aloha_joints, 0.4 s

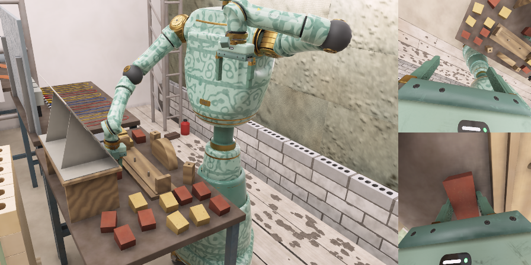R joints 49 25 -83 55 78 -66 -20, 474 -239 23, 6 -1 -100, -96 28 -6, 51. L joints 117 65 -92 130 153 -122 108, 317 264 504, 0 0 -100, 0 -100 0, 110. Torso joints 473. Base. Camera 1200 895 800, -69 -60 -41, -67 75 2
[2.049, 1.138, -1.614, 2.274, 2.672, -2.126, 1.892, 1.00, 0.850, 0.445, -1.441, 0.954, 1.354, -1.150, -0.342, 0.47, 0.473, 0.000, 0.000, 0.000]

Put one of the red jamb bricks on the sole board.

[2.050, 1.140, -1.613, 2.275, 2.672, -2.126, 1.892, 1.00, 0.861, 0.569, -1.518, 1.255, 1.139, -1.146, -0.050, 0.39, 0.472, 0.000, 0.000, 0.000]
